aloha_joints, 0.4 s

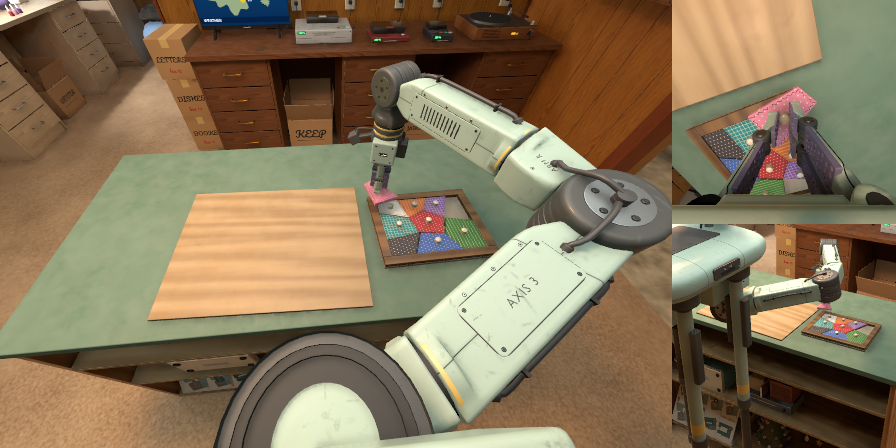R joints 68 102 -86 97 102 -92 140, 721 -161 90, 0 0 -100, 94 -34 0, 12. Torso joints 619. Base. Head -5 51. Camera 232 -7 543, 63 -6 -78, -9 -100 0
[1.181, 1.780, -1.506, 1.694, 1.789, -1.604, 2.441, 0.10, 0.619, 0.000, 0.000, 0.000, -0.088, 0.889]

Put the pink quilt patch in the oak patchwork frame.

[1.317, 1.778, -1.528, 1.571, 1.776, -1.610, 2.467, 0.10, 0.619, 0.000, 0.000, 0.000, -0.088, 0.888]
